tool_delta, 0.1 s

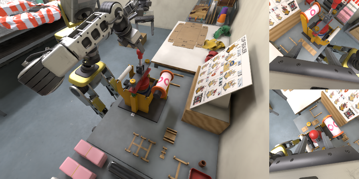R 0 319 548, 39 84 36, 68 0 -74, 50. L 49 362 783, 6 79 -62, -100 0 -9, 79. Base. Camera 749, -3 74 67, 100 5 0

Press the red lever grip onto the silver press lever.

R483500479498501501500 L500500500
